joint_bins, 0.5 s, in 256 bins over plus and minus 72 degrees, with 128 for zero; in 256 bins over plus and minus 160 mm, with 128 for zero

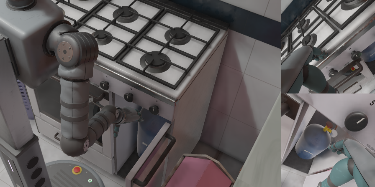R joints -29 16 -13 97 -12 -31 30, 269 -179 683, 0 0 -100, 100 0 0, 96, tips 15 -12 123, 21 106 124, 4 106 125, -13 107 122, -28 104 102. L joints 9 26 -69 139 -18 -104 66, 262 39 893, 0 0 -100, -100 0 0, 96, tips 15 12 123, 21 -106 124, 4 -106 125, -13 -107 122, -28 -104 102. Torso joints 801. Camera -427 -754 1917, 53 39 -75, 62 -78 3

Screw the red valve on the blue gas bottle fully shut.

128 128 128 128 128 128 128 255 128 128 128 128 128 128 128 128 128 128 128 128 128 128 128 125 129 130 129 133 127 128 255 128 128 128 128 128 128 128 128 128 128 128 128 128 128 128 128
